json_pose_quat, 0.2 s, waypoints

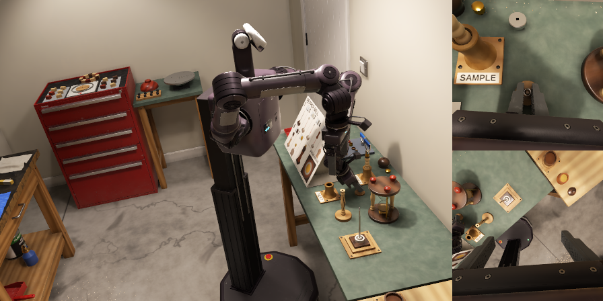R 475 -228 452, 0 0 -100, 0 -100 0, 110. L 430 201 29, 47 30 -83, 53 -85 0, 11. Base. Camera 831 -1342 1222, -49 71 -51, 86 48 -16
{"right": {"position": [0.475, -0.228, 0.452], "rotation": [0.000, 1.000, 0.000, -0.001], "gripper": 0.110}, "left": {"position": [0.430, 0.201, 0.029], "rotation": [0.082, -0.920, -0.264, -0.278], "gripper": 0.011}, "base": [0.000, 0.000, 0.000]}

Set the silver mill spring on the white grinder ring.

{"right": {"position": [0.475, -0.229, 0.452], "rotation": [0.000, 1.000, 0.000, 0.000]}, "left": {"position": [0.429, 0.199, 0.028], "rotation": [0.081, -0.920, -0.262, -0.279], "gripper": 0.000}}
